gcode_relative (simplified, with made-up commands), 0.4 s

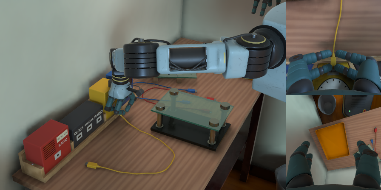R 363 -393 1077, 0 0 -100, 0 100 0, 112, tips 19 -66 131, 19 66 131, -19 66 131, -19 -66 131. L 506 292 814, 0 1 -100, -22 98 1, 7, tips 19 12 109, 19 -11 109, -19 -10 108, -19 10 109. Base. Camera -352 1058 1599, 60 -61 -52, -71 -70 1

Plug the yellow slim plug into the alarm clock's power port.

T1 G91 G1 X-0.3 Y-0.1 Z0.1
T2 G91 G1 X-0.3 Y-0.1 Z0.2 A0.0 B0.0 C0.0 S6.9
T2 M100 (middle) 0.0 -2.4 1.4
T2 M100 (ring) 0.0 1.4 1.2
